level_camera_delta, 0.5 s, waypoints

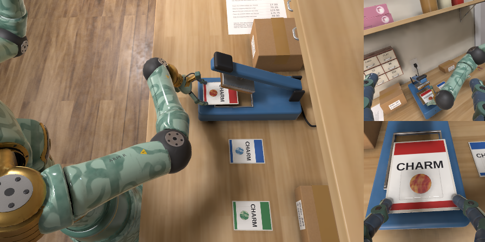R 26 710 416, 73 68 0, 0 0 -100, 58, tips 0 -37 97, 0 32 97. L -248 366 511, 89 7 -44, -44 31 -84, 83, tips 0 50 96, 0 -49 97. Camera 795, -5 91 42, 100 6 0

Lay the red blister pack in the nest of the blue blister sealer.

R505501508500500500486t500542486i500448468 L500500500500500500500
